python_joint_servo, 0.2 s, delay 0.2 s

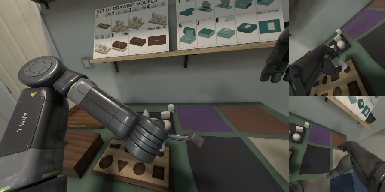R joints 137 21 -68 90 -90 112 -111, 433 -54 350, 0 0 -100, 100 0 0, 96, tips 15 -12 123, 21 106 124, 4 106 125, -13 107 122, -28 104 102. L joints -30 140 59 142 75 -86 120, 406 182 95, 16 6 -98, -91 -39 -17, 25, tips 15 -27 124, 23 -68 125, 6 -66 125, -10 -42 56, -22 -42 51. Torso joints 177. Base. Head 34 17. Camera 160 53 431, 73 54 -43, 56 -82 -10
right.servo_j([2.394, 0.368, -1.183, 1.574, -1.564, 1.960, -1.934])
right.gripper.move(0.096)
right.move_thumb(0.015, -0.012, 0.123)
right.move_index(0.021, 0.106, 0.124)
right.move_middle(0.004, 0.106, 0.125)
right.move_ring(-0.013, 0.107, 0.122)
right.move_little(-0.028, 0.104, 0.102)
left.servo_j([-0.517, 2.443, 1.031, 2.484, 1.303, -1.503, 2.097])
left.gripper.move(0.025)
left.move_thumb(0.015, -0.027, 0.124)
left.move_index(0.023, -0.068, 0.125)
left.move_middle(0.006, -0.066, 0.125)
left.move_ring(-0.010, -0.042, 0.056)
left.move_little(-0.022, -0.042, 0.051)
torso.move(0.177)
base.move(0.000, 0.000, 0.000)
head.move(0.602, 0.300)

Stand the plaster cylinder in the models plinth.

right.servo_j([2.398, 0.368, -1.181, 1.572, -1.563, 1.962, -1.934])
left.servo_j([-0.621, 2.442, 1.076, 2.509, 1.240, -1.561, 2.146])
left.gripper.move(0.010)
left.move_thumb(0.016, -0.040, 0.121)
left.move_index(0.023, -0.061, 0.124)
left.move_middle(0.005, -0.059, 0.123)
left.move_ring(-0.010, -0.042, 0.057)
